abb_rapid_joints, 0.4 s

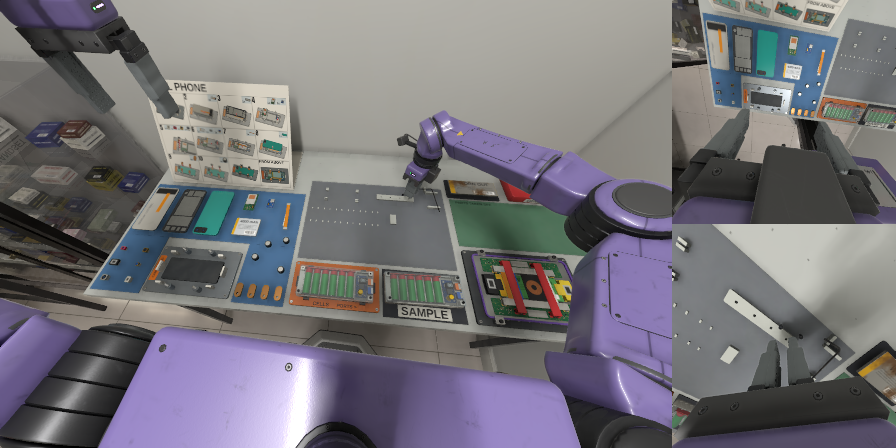R joints 98 29 71 73 74 92 -38, 602 -169 847, 0 0 -100, 79 -61 0, 15. L joints 170 55 41 95 5 -143 84, 406 346 1198, 0 0 -100, 0 -100 0, 94. Torso joints 683. Base. Head 7 58. Camera 119 9 1385, 53 7 -85, 12 -99 0
T_ROB_R: MoveAbsJ [97.6,29.1,70.7,72.7,73.8,92.1,-38.3], vmax, fine, tool0;
T_ROB_R: g_MoveTo 14.9;
T_ROB_L: MoveAbsJ [169.6,55.0,41.2,94.9,5.3,-142.6,84.3], vmax, fine, tool0;
T_ROB_L: g_MoveTo 94.0;
Set_torso [683.1];
Set_base [0.0,0.0,0.0];
Set_head [7.1,57.9];

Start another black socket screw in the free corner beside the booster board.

T_ROB_R: MoveAbsJ [96.6,25.7,70.1,68.6,75.1,91.1,-52.6], vmax, fine, tool0;
